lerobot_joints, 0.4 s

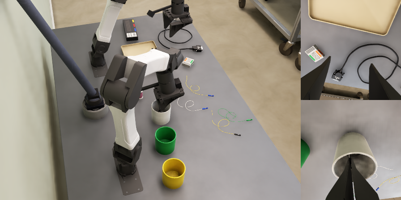R joints 44 -4 119 56 98 44, 238 -118 67, 21 0 -98, 0 100 0, 4. L joints 0 23 76 79 89 1, 398 293 124, 3 -2 -100, -1 100 -2, 75. Camera -31 -917 977, 19 67 -72, 96 -27 0
{"right_j1.pos": 44.3, "right_j2.pos": -3.7, "right_j3.pos": 119.5, "right_j4.pos": 55.8, "right_j5.pos": 98.3, "right_j6.pos": 43.7, "right_grip.pos": 5, "left_j1.pos": 0.4, "left_j2.pos": 23.0, "left_j3.pos": 75.8, "left_j4.pos": 79.5, "left_j5.pos": 88.8, "left_j6.pos": 1.1, "left_grip.pos": 100}

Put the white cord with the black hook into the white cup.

{"right_j1.pos": 45.2, "right_j2.pos": -3.2, "right_j3.pos": 124.4, "right_j4.pos": 50.9, "right_j5.pos": 98.5, "right_j6.pos": 44.3, "right_grip.pos": 0, "left_j1.pos": 0.4, "left_j2.pos": 23.0, "left_j3.pos": 75.8, "left_j4.pos": 79.5, "left_j5.pos": 88.8, "left_j6.pos": 1.1, "left_grip.pos": 100}
